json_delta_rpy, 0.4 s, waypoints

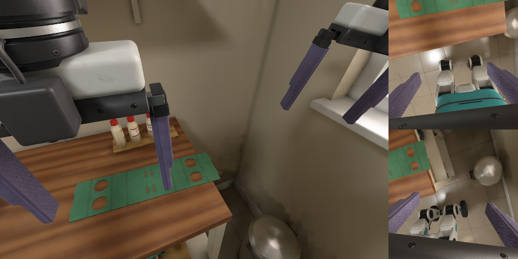R 363 -360 1161, 10 17 -98, -37 -91 -20, 128. L 302 35 1151, 0 0 -100, 0 -100 0, 128. Base. Camera 152 -26 1350, 75 -24 -62, -31 -95 0

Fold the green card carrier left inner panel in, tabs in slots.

{"right": {"position": {"x": -0.6, "y": -31.0, "z": -40.9}, "rotation": {"roll": 9.8, "pitch": 1.0, "yaw": -7.9}}, "left": {"position": {"x": 0.3, "y": 0.0, "z": 0.2}, "rotation": {"roll": 0.1, "pitch": 0.0, "yaw": 0.0}}}
